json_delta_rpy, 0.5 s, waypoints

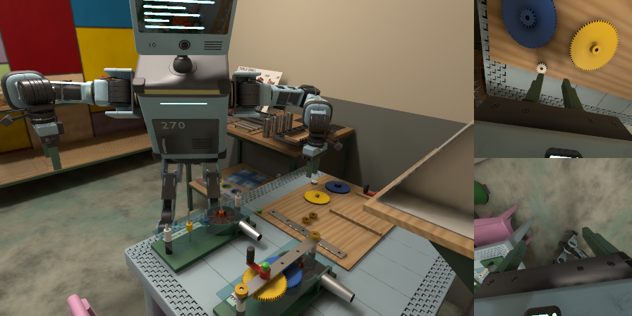R 393 -389 932, 1 0 -100, -81 -58 -1, 110. L 236 504 789, 0 0 -100, 67 -75 0, 37. Base. Camera 1263 96 1308, -91 9 -40, 9 100 2

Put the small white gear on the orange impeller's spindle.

{"right": {"position": {"x": 0.1, "y": 0.0, "z": -0.2}}, "left": {"position": {"x": -16.5, "y": 22.2, "z": -14.3}, "rotation": {"roll": 0.0, "pitch": 0.0, "yaw": 0.5}}, "base": {"forward": -0.1, "left": 0.1, "turn_left": 0.0}}
